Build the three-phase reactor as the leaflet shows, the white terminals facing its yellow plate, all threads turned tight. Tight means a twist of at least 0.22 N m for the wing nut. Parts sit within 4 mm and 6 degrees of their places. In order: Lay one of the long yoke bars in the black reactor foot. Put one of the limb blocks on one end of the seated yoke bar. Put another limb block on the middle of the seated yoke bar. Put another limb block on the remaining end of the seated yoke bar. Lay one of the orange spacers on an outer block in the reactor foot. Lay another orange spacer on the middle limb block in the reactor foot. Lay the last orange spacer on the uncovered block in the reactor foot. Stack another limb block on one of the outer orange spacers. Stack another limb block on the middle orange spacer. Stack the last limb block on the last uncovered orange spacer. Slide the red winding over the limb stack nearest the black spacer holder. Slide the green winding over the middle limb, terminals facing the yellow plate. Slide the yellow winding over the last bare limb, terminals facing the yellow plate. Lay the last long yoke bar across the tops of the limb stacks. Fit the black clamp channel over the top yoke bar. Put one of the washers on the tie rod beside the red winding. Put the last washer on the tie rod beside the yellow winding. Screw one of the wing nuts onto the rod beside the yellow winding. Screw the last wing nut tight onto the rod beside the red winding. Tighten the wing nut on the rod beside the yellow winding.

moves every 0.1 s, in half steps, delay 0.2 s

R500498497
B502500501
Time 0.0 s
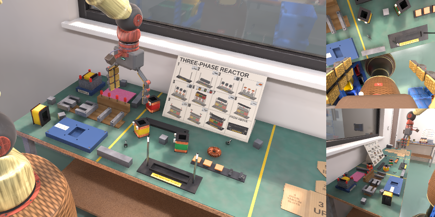C533 R480641481500600499579500439132e422514416

B508500505
B516500511
B524500516
B531500521
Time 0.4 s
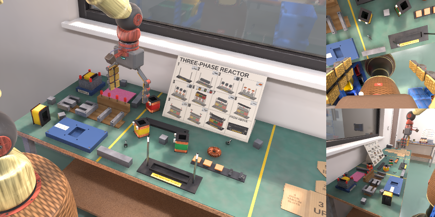C533 R480641483500600499580500440132e423514418

B536500524
B538500526
B539500526
B539500526
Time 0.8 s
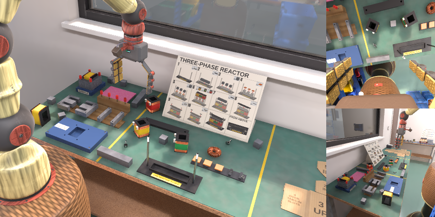C533 R483642499500600499583500445132e429514429

B537500524
B532500521
B526500517
B518500512
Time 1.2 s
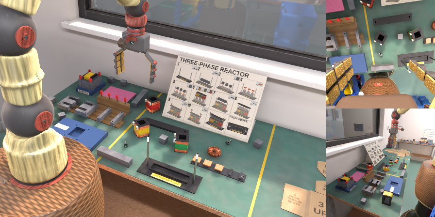C533 R484642518500600499587500451132e435514443

B510500507
hold
hold
hold
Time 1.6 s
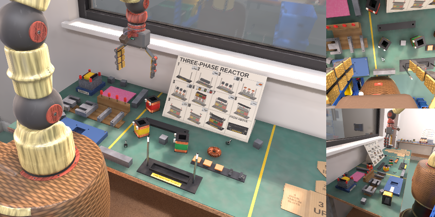C533 R484642525500600499589500454132e438514450

R503498500
hold
hold
hold
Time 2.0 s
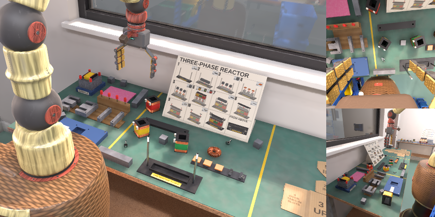C533 R484641525500600499589500454132e438514451

hold
R500482497
R498474494500504500489
R491496476500522500500
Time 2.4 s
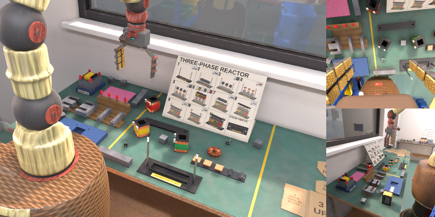C533 R484641525500600499589500454132e438514451

R483534452500542500477
R479564441500556500500
R479574438500560500465
R478582436500560500500
